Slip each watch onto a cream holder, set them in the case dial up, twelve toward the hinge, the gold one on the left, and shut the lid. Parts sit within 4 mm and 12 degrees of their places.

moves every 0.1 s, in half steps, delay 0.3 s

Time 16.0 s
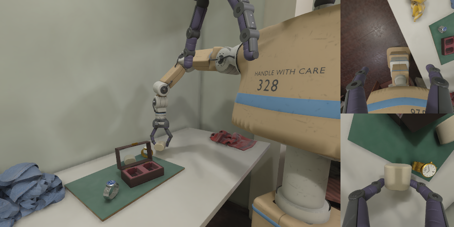C509 R485584493499600499405500530051t500466646i500533646e525473489 L517490323500600500457500590126t500575646i500426647e578421303

R466496515500510500500
hold
R501496496
hold
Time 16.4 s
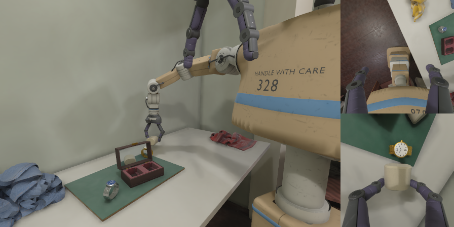C509 R474583503499600498409499541051t500466646i500533646e522488488 L517490323500600500457500590126t500575646i500426647e578421303

hold
R507496497500500500500
hold
R506504499
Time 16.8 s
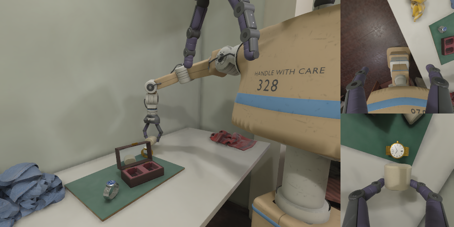C509 R474583502499600499409499541051t500466646i500533646e521489487 L517490323500600500457500590126t500575646i500426647e578420303

R508520500
R508538500
R508550500
R507548495500502500500
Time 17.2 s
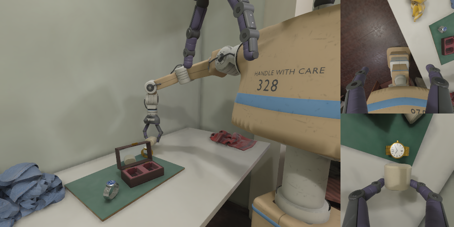C509 R474585503499600499409500541051t500466646i500533646e521491487 L517490323500600500457500590126t500575646i500426647e578421303

R504534493
R501516486
R496504479
R494498472
